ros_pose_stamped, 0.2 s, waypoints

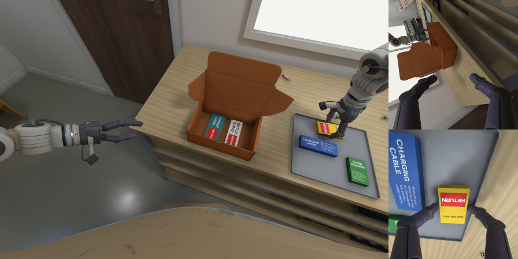R 432 -526 847, -5 -17 -98, 97 -24 -1, 55, tips 0 -36 146, 0 35 147. L 367 191 936, 36 -83 -43, 1 47 -88, 65, tips 0 41 146, 0 -40 147. Base. Head 0 58. Camera 87 0 1400, 52 0 -85, 0 -100 0
right_pose: {position: {x: 0.4317, y: -0.5257, z: 0.8473}, orientation: {x: 0.784, y: 0.615, z: -0.070, w: 0.051}}
right_gripper: {position: 0.0547}
right_thumb: {thumb_x: 0.0000, thumb_y: -0.0361, thumb_z: 0.1459}
right_index: {index_x: 0.0000, index_y: 0.0352, index_z: 0.1467}
left_pose: {position: {x: 0.3672, y: 0.1915, z: 0.9364}, orientation: {x: -0.090, y: 0.842, z: -0.507, w: 0.159}}
left_gripper: {position: 0.0650}
left_thumb: {thumb_x: 0.0000, thumb_y: 0.0412, thumb_z: 0.1463}
left_index: {index_x: 0.0000, index_y: -0.0404, index_z: 0.1470}
base: {forward: 0.0000, left: 0.0000, turn_left: 0.000}
head: {pan: 0.001, tilt: 1.019}

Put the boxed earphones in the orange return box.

right_pose: {position: {x: 0.4312, y: -0.5259, z: 0.8452}, orientation: {x: 0.783, y: 0.615, z: -0.069, w: 0.052}}
right_gripper: {position: 0.0512}
right_thumb: {thumb_x: 0.0000, thumb_y: -0.0331, thumb_z: 0.1459}
right_index: {index_x: 0.0000, index_y: 0.0344, index_z: 0.1467}
left_pose: {position: {x: 0.3671, y: 0.1916, z: 0.9363}, orientation: {x: -0.091, y: 0.842, z: -0.508, w: 0.159}}
left_gripper: {position: 0.0654}
left_thumb: {thumb_x: 0.0000, thumb_y: 0.0414, thumb_z: 0.1463}
left_index: {index_x: 0.0000, index_y: -0.0408, index_z: 0.1470}
base: {forward: -0.0001, left: -0.0001, turn_left: 0.000}
